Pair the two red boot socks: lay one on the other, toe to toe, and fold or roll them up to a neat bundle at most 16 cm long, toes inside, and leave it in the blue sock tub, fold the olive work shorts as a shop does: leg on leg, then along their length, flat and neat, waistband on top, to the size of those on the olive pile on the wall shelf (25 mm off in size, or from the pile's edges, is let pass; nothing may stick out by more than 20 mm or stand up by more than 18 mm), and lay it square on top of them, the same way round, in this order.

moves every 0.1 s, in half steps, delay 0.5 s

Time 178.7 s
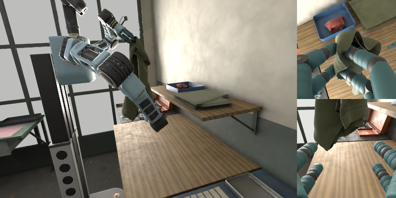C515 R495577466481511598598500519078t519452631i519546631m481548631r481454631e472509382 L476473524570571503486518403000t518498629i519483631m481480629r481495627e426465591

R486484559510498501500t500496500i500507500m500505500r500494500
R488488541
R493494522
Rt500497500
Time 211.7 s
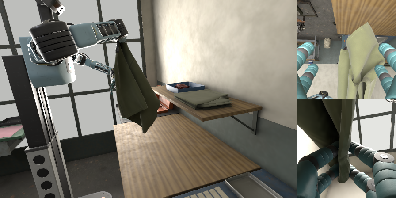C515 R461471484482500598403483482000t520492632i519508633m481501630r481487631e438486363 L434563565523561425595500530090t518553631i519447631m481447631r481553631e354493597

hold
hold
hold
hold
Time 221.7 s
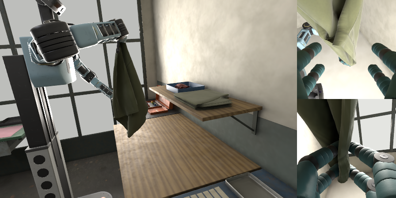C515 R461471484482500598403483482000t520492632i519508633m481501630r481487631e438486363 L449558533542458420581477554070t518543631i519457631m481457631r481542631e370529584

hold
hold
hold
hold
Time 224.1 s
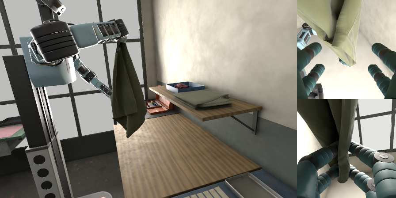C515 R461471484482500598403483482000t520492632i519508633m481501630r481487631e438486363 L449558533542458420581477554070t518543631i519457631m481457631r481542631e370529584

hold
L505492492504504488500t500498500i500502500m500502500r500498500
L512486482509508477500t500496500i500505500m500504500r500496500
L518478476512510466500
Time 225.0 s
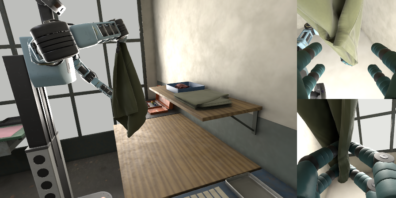C515 R461471484482500598403483482000t520492632i519508633m481501630r481487631e438486363 L449557532538457418580472552067t518542631i519458631m481458631r481541631e371530583

L520476475512512464500t500492499i500511498m500512498r500488498
L519476474512512464500t500501500i500497500m500498500r500502500
L515478469510508472500
L509478463507506481500
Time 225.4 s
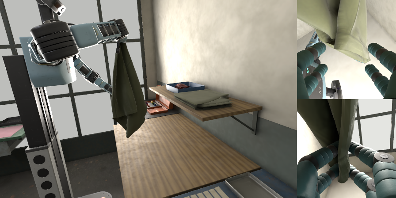C515 R461471484482500598403483482000t520492632i519508633m481501630r481487631e438486363 L453554528524457413576452544058t518537631i519464631m481462631r481537631e379532580

L503478457503502491500
L501478454e507494500
L499478451r500501500
L498478453
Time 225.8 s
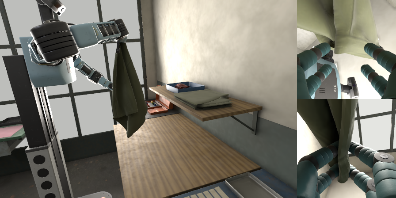C515 R461471484482500598403483482000t520492632i519508633m481501630r481487631e438486363 L457550524509460409566434535045t518532631i519470630m481470631r481530631e387532577

L497484466
hold
hold
hold
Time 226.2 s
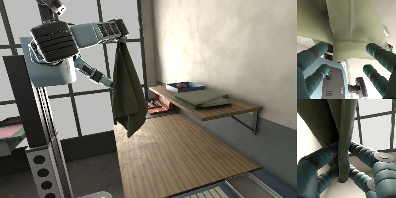C515 R461471484482500598403483482000t520492632i519508633m481501630r481487631e438486363 L458547517503462408561428532053t518535631i519466631m481466631r481534631e389531576

hold
hold
hold
L497500502
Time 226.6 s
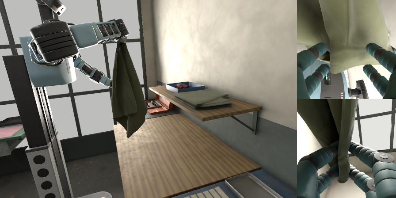C515 R461471484482500598403483482000t520492632i519508633m481501630r481487631e438486363 L459544511503462408561428532053t518535631i519465631m481465631r481535631e389531576

hold
hold
hold
hold
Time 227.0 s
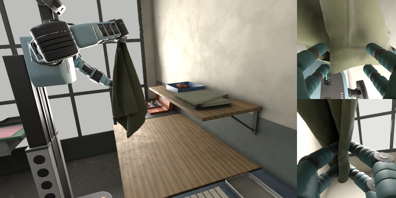C515 R461471484482500598403483482000t520492632i519508633m481501630r481487631e438486363 L458544511503462408561428532053t518535631i519465631m481465631r481535631e389531576

hold
L498498494
L500496488
L502496484
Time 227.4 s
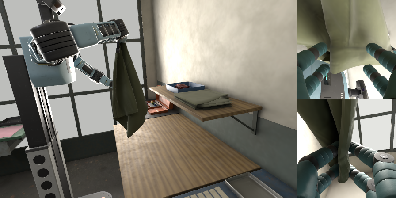C515 R461471484482500598403483482000t520492632i519508633m481501630r481487631e438486363 L458544511503462408561428532053t518535631i519465631m481465631r481535631e389531576

L501494483
L502494482
L502494484499502498500
L501496490
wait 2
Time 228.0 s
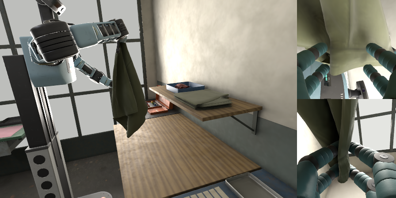C515 R461471484482500598403483482000t520492632i519508633m481501630r481487631e438486363 L459544509503462408561428532053t518535631i519465631m481465631r481535631e390531576

hold
hold
hold
hold
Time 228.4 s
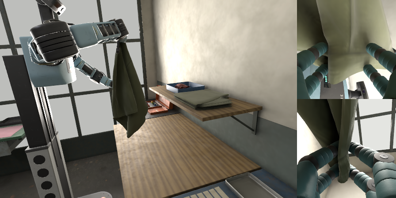C515 R461471484482500598403483482000t520492632i519508633m481501630r481487631e438486363 L459543507502462408561427532053t518535631i519465631m481465631r481535631e391531575

L496498498t500495500i500505500m500505500r500495500
L498498497
Lt500495500i500505500m500505500r500495500
L498498497t500495500i500505500m500505500r500495500
Lt500495500i500505500m500505500r500495500
L496498498t500495500i500505500m500505500r500495500
L496498498t500495500i500505500m500505500r500495500
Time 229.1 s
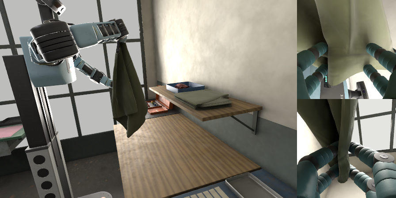C515 R461471484482500598403483482000t520492632i519508633m481501630r481487631e438486363 L460543507502462408561427532052t518534631i519466631m481466631r481534631e391531574

L495498496t500495500i500505500m500505500r500495500
L498496497503498501500t500495500i500505500m500505500r500495500
L498496497t500495500i500505500m500505500r500495500
Lt500495500i500505500m500505500r500495500
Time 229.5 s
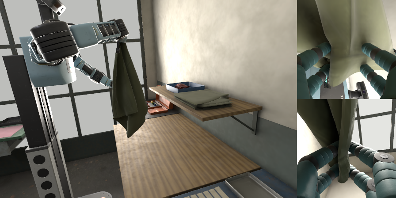C515 R461471484482500598403483482000t520492632i519508633m481501630r481487631e438486363 L460543507502462408561427532040t518528631i519472631m481472631r481528631e391531574

L496498498500500500500t500495500i500505500m500505500r500495500
L496498498t500495500i500505500m500505500r500495500
L497498495t500495500i500505500m500505500r500495500
Lt500495500i500505500m500505500r500495500
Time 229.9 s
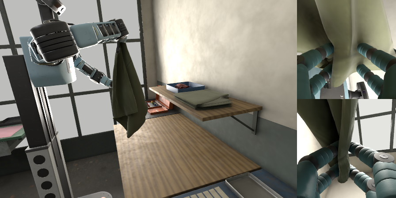C515 R461471484482500598403483482000t520492632i519508633m481501630r481487631e438486363 L459543506502462408561427532029t518522631i519477631m481477631r481523631e391531574

L498498497t500495500i500505500m500505500r500495500
Lt500495500i500505500m500505500r500495500
Lt500495500i500505500m500505500r500495500
Lt500495500i500505500m500505500r500495500
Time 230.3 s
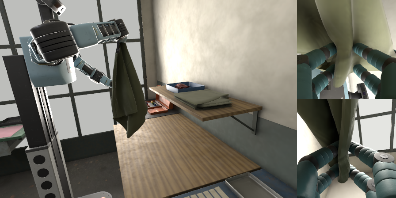C515 R461471484482500598403483482000t520492632i519508633m481501630r481487631e438486363 L460543506503463407561427531017t518516631i519482631m481482631r481518631e390531575

Lt500495500i500505500m500506500r500495500
Lt500495500i500505500m500506500r500494500
Lt500494499i500506499m500506499r500494499
Lt500493499i500508499m500508499r500492499
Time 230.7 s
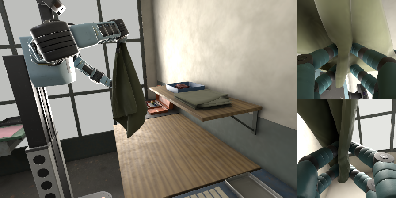C515 R461471484482500598403483482000t520492632i519508633m481501630r481487631e438486363 L460543505503462407561427531006t518510631i519488631m481488631r481512631e391531575

Lt500496498i500504498m500505498r500495498
Lt500488494i500517492m500517492r500483492
Lt500479489i500529483m500529483r500470483
Lt500474484i500537475m500537474r500463474
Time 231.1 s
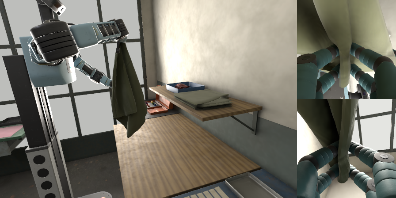C515 R461471484482500598403483482000t520492632i519508633m481501630r481487631e438486363 L460542505503462407561427531000t518507632i519490632m481491632r481510632e391531575

Lr500463475
Lm500536475
hold
Li500535476
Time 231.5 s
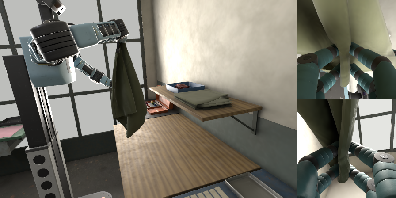C515 R461471484482500598403483482000t520492632i519508633m481501630r481487631e438486363 L460542505503462407561427531000t518506633i519490633m481492633r481509633e391531575

hold
hold
hold
hold
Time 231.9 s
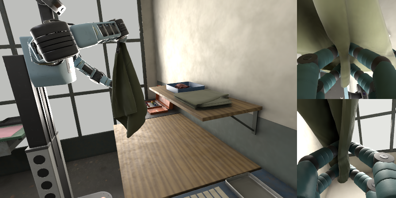C515 R461471484482500598403483482000t520492632i519508633m481501630r481487631e438486363 L460542505503462407561427531000t518505632i519492632m481492633r481509633e391531575

hold
hold
hold
hold
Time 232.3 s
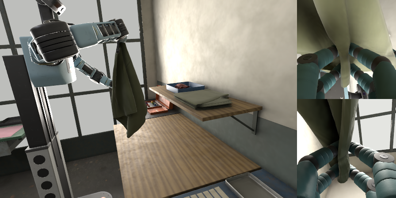C515 R461471484482500598403483482000t520492632i519508633m481501630r481487631e438486363 L460542505503462407561427531000t518505632i519492632m481492633r481509633e391531575

R501502490 L490494511504500509500
R505506478501498497500 L486490523505500518500
R508508468501498494500 L481488534507502526500
R507510467 L480488535507502529500
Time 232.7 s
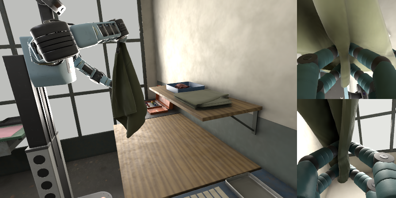C515 R461471484482500598403483482000t520492632i519508633m481501630r481487631e438486363 L460542505503462407561427531000t518505632i519492632m481492633r481509633e391531575

R507512467501498494500 L480486535507502529500
R507514467501498494500 L481482534507502529500
R506518470501496494500 L483478533507502526500
R505520471501496494500 L483476533509500525500
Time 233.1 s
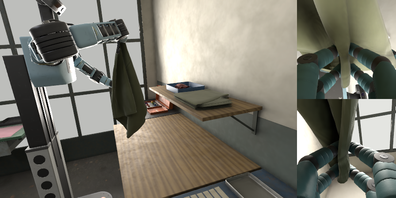C515 R462471483482500598403483482000t520492632i519508633m481501630r481487631e437487362 L459542506504464407564429530000t518505632i519492632m481492633r481509633e389530576

R503522472501496494500 L484474530510500522500
R503522472501496494500 L484472530511498521500
R503522472503496493500 L484472530511500521500
R504524473501496494500 L484470530510500522500
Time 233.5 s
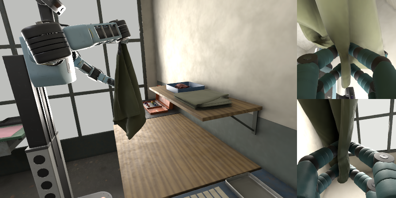C515 R463473477480500598403486481000t520492632i519508633m481501630r481487631e434487359 L456540512509469405575440527000t519505632i519492632m481492633r481509633e384526583

R505526475501496494500 L485470529510500522500
R504528476501498494500 L487468525507498522500
R503528479 L488466522507498522500
R503528479501498494500 L487464520507498522500
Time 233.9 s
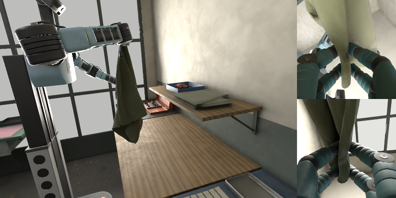C515 R465477472478500598403489479000t520492632i519508633m481501630r481487631e431488358 L454536517513476404583449524000t519505632i519492632m481492633r481509633e378520588

R503530479 L487462520507498522500
R503530479 L489464519506498520500
R503530479500498496500 L489464519506496520500
R503530479 L489464519506496520500
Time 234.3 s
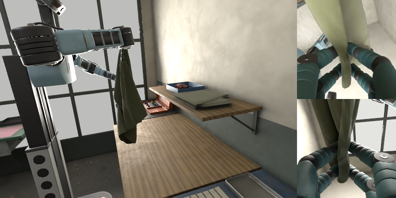C515 R466481468477500597403492477000t520492632i519508633m481501630r481487630e429489356 L452532522517483403588459522000t519505632i519492632m481492633r481509633e373513592

R501530480501498494500 L489462519507496522500
R501532483 L490462518506498520500
R500532486 L492460513506498520500
R501534490501498497500 L492460510505498518500
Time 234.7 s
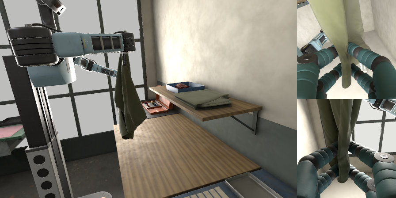C515 R467487465476500597403494476000t520492632i519508633m481501630r481487630e428489355 L451526525520489403593470522000t519505632i519492632m481492633r481509633e369507595

R499534491 L493458507505498518500
R499536491501498497500 L494458506505498516500
R499536491501500497500 L494458506505496516500
R499536491501500497500 L494458506505496516500
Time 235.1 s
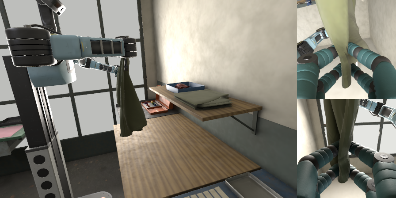C515 R468492462475500597403497475000t520492632i519508633m481501630r481487630e426490355 L449520528523496403595480524000t519505632i519492632m481492633r481509633e364501597

R499536491500498496500 L494458506506496517500
R497534492 L494460506505498516500
R498524494501498497500 L496470505505498511500
hold
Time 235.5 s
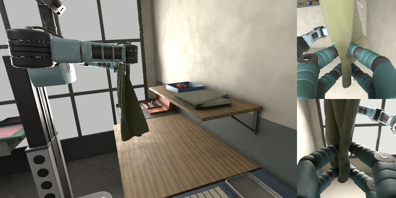C515 R468498460474500597403498474000t520492632i519508633m481501630r481487630e426491355 L449514530525501403596489524000t519505632i519492632m481492633r481508633e361497598

hold
hold
hold
hold
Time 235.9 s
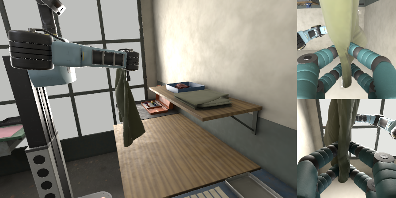C515 R468504459473500596404499473000t520492632i519508633m481501630r481487630e427492355 L448507531526507404596497526000t519505632i519492632m481492633r481508633e359493598

hold
hold
hold
hold
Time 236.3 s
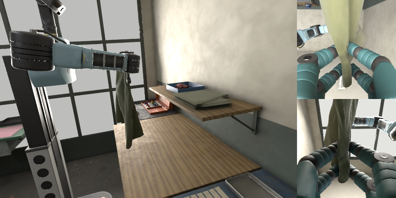C515 R469506458473500596404500473000t520492632i519508633m481501630r481487630e427492355 L448505532527509404596500527000t519505632i519492632m481492633r481508633e358493598

hold
hold
hold
hold
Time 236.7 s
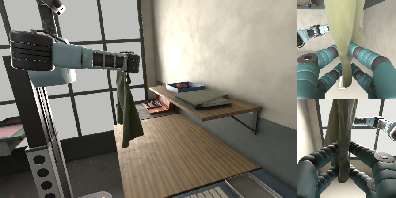C515 R469505458473500596404500473000t520492632i519508633m481501630r481487630e427492355 L448505532527509404596500527000t519505632i519492632m481492633r481508633e358493598

hold
hold
hold
hold
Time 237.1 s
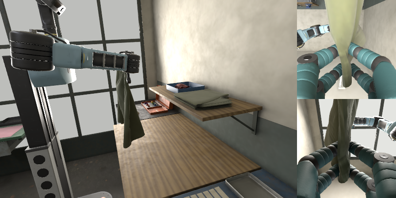C515 R469505458473500596404500473000t520492632i519508633m481501630r481487630e427492355 L448506532527509404596500527000t519505632i519492632m481492633r481508633e358493598

hold
hold
hold
hold
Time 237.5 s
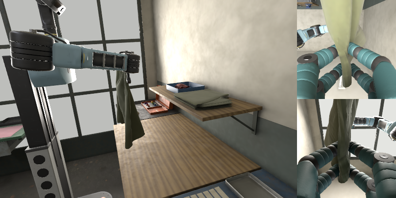C515 R469505458473500596404500473000t520492632i519508633m481501630r481487630e427492355 L448506532527509404596500527000t519505632i519492632m481492633r481508633e358493598

hold
hold
hold
hold
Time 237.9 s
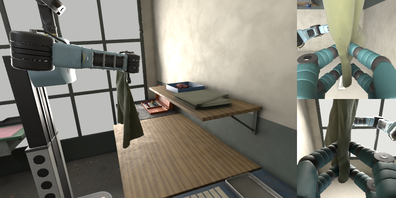C515 R469505458473500596404500473000t520492632i519508633m481501630r481487630e427492355 L448506532527509404596500527000t519505632i519492632m481492633r481508633e358493598

hold
hold
hold
hold
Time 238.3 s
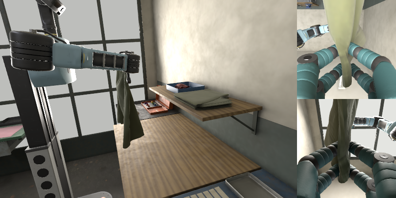C515 R469505458473500596404500473000t520492632i519508633m481501630r481487630e427492355 L448506532527509404596500527000t519505632i519492632m481492633r481508633e358493598

hold
hold
hold
hold
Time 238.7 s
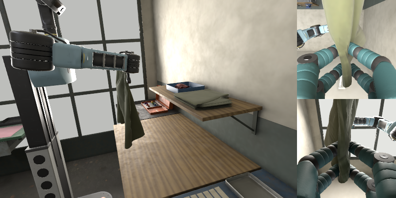C515 R469505458473500596404500473000t520492632i519508633m481501630r481487630e427492355 L448506532527509404596500527000t519505632i519492632m481492633r481508633e358493598

hold
hold
hold
hold
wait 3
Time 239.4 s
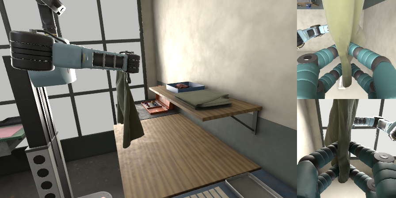C515 R469505458473500596404500473000t520492632i519508633m481501630r481487630e427492355 L448506532527509404596500527000t519505632i519492632m481492633r481508633e358493598

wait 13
R498500497 L497498502497500499500
R498500494 L496498505
R499500491 L495498508496500500500
R501498490 L495498508496500500500
R501498490 L495500508496500500500
R501498490 L494500506
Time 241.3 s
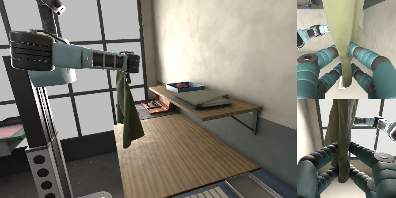C515 R469505458473500596404500473000t520492632i519508633m481501630r481487630e427492355 L448506532527509404596500527000t519505632i519492632m481492633r481508633e358493598

L496500505497500499500
hold
hold
hold
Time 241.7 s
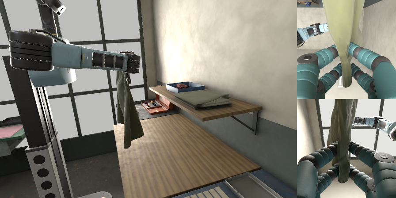C515 R469506457473500596404500473000t520492632i519508633m481501630r481487630e426492355 L448505533527507404596500527000t519505632i519492632m481492633r481508633e358493598

hold
hold
hold
hold
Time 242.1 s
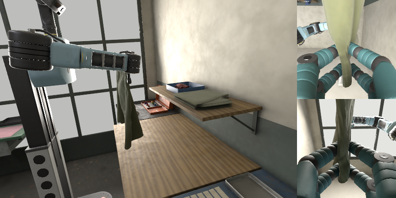C515 R469506456473500596404500473000t520492632i519508633m481501630r481487630e426492355 L448506534527506404596500527000t519505632i519492632m481492633r481508633e358493598

hold
hold
hold
hold
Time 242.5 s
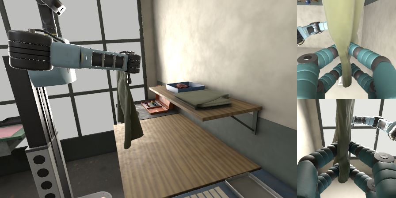C515 R469506456473500596404500473000t520492632i519508633m481501630r481487630e426492355 L448506534527505404596500527000t519505632i519492632m481492633r481508633e358493598

hold
hold
hold
hold
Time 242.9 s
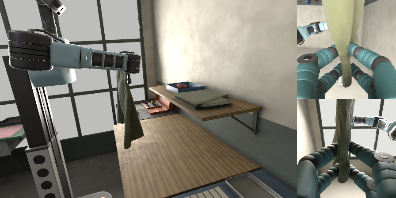C515 R469506456473500596404500473000t520492632i519508633m481501630r481487630e426492355 L448506534527505404596500527000t519505632i519492632m481492633r481508633e358493598

hold
hold
hold
hold
